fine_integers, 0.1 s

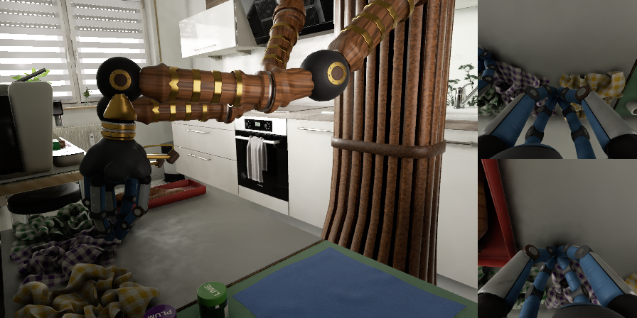R 794 -173 779, 7 -1 -100, 67 74 4, 4, tips 0 -11 179, 12 0 179, 0 12 179, -13 0 179. L 860 9 843, 16 -6 -99, -65 75 -15, 5, tips 0 12 179, 13 0 179, 0 -13 179, -13 0 180. Base. Camera 1007 630 1100, -58 -79 -22, -80 60 -5
79425,-17342,77873,11066,28707,225,427,0,-1144,17865,1193,17,17870,-21,1242,17927,-1340,27,17922,85995,915,84340,-10557,28183,-1708,525,0,1204,17908,1298,-21,17949,-12,-1281,17923,-1333,-1,17953,0,0,0

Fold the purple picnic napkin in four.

79356,-17396,77601,11034,28735,195,437,0,-1240,17865,1163,-134,17874,11,1112,17843,-1219,4,17858,86534,-427,83905,-10206,27972,-2278,355,0,1139,17874,1220,-17,17931,8,-1191,17934,-1205,5,17901,-9,4,0
